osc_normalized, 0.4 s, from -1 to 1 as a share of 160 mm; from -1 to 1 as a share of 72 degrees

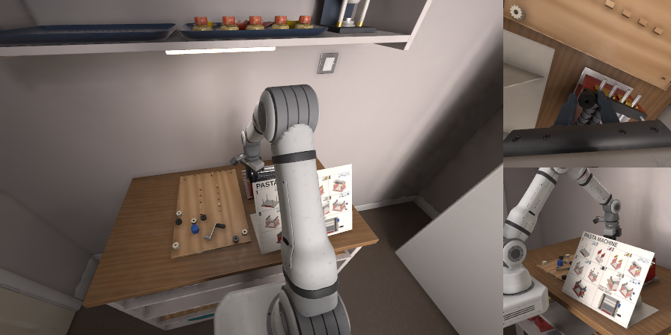R 599 24 1000, 0 0 -100, 86 51 0, 33. Base. Camera 6 135 1608, 73 -14 -67, -18 -98 0

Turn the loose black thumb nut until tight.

[0.000, -0.001, -0.002, 0.000, 0.001, 0.478, 1.00, 0.000, 0.000, 0.000]
